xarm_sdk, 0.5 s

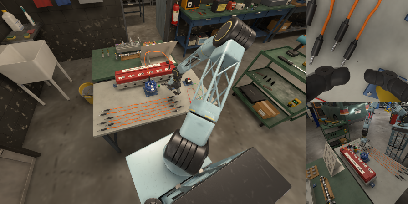R 614 -358 85, 11 -2 -99, 97 23 11, 20, tips 0 -23 158, 30 124 157, 0 21 160, -30 123 159. Base. Camera 5 169 974, 53 -27 -81, -45 -89 0
arm.set_servo_cartesian([613.6, -357.8, 85.3, 174.0, 2.6, 103.4])
arm.set_gripper_position(112)
arm.move_thumb(0.0, -22.7, 157.5)
arm.move_index(30.3, 124.5, 157.1)
arm.move_middle(0.0, 20.8, 159.6)
arm.move_ring(-30.3, 122.9, 158.7)
base.move(0.0, 0.0, 0.0)

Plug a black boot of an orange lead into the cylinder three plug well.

arm.set_servo_cartesian([614.2, -357.6, 67.4, 174.2, 3.0, 103.9])
arm.move_thumb(0.0, -22.6, 157.9)
arm.move_index(30.3, 124.5, 157.0)
arm.move_middle(0.0, 20.7, 159.7)
arm.move_ring(-30.3, 124.3, 157.3)
